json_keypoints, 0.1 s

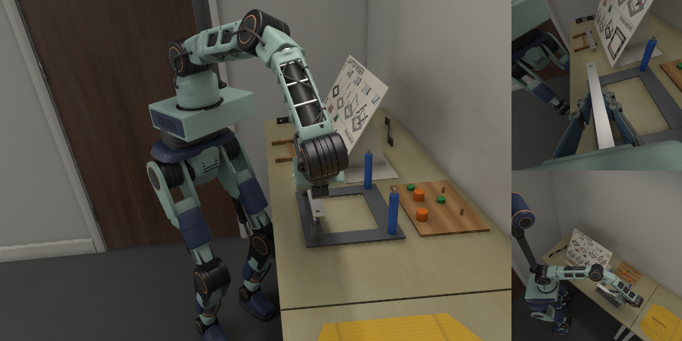R 505 -21 96, -58 50 -64, 66 75 0, 25. Base. Camera 1054 -613 566, -70 55 -46, 66 75 -11
{"arm": {"points": [573.8, -82.0, 172.9, 489.9, -38.4, 95.7, 519.4, -4.5, 95.8]}, "base": [0.0, 0.0, 0.000]}

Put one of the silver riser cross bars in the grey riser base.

{"arm": {"points": [570.6, -87.2, 167.7, 493.6, -35.5, 90.8, 506.9, -19.9, 90.7]}, "base": [-0.1, 0.0, 0.000]}
